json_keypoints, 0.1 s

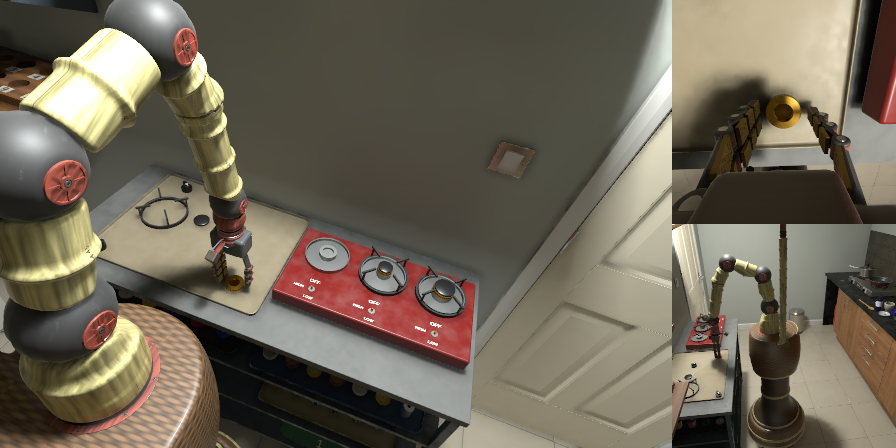R 433 -32 45, 1 -1 -100, -4 -100 0, 67. Base. Camera -166 -377 912, 72 11 -68, 28 -95 14
{"arm": {"points": [432.2, -31.4, 165.4, 434.9, 11.5, 45.2, 431.4, -75.4, 45.7]}, "base": [0.0, 0.0, 0.000]}

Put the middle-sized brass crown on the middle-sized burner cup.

{"arm": {"points": [431.2, -32.3, 153.9, 433.4, -1.4, 34.0, 431.0, -62.4, 33.8]}}
